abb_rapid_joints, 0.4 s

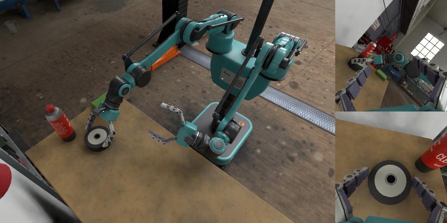R joints 3 76 102 1 46 0, 971 -221 37, 68 -2 -73, -5 -100 -1, 116. L joints 3 70 129 105 74 -39, 803 -19 185, 32 -91 24, -61 0 80, 116. Torso joints 262. Camera 1133 321 829, -48 -40 -78, -65 76 1
T_ROB_R: MoveAbsJ [2.8,75.7,102.2,0.9,46.5,-0.3], vmax, fine, tool0;
T_ROB_R: g_MoveTo 116.0;
T_ROB_L: MoveAbsJ [3.0,69.7,128.7,104.8,74.2,-39.2], vmax, fine, tool0;
T_ROB_L: g_MoveTo 116.0;
Set_torso [262.0];

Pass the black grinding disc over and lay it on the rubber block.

T_ROB_R: MoveAbsJ [2.9,70.7,105.0,0.9,46.5,-0.3], vmax, fine, tool0;
T_ROB_L: MoveAbsJ [3.0,69.5,128.8,104.8,74.2,-39.3], vmax, fine, tool0;
